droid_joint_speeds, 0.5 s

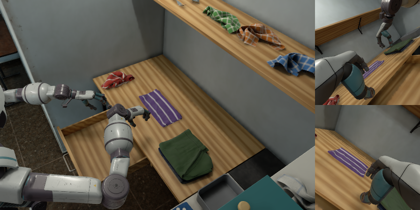R joints 98 34 -81 102 32 -71 69, 825 -18 987, 21 2 -98, 97 9 21, 61, tips 21 17 153, 30 99 154, 6 99 155. L joints 27 59 -14 124 39 -31 21, 674 267 957, 50 -24 -83, -75 36 -56, 62, tips 21 -17 153, 30 -99 154, 6 -99 154. Torso joints 472. Base. Camera 325 -966 2212, 39 59 -71, 84 -53 2

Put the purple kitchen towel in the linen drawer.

[0.01, -0.16, -0.01, -0.35, 0.11, 0.11, -0.13, 0.48, 0.000, 0.000, 0.000, 0.000, 0.000, 0.000, 0.000, 0.000, 0.000, 0.71, -0.47, -0.26, -0.43, -0.03, -0.79, -0.14, 0.48, 0.000, 0.000, 0.000, 0.000, 0.000, 0.000, 0.000, 0.000, 0.000, 0.002, 0.000, 0.000, 0.000]
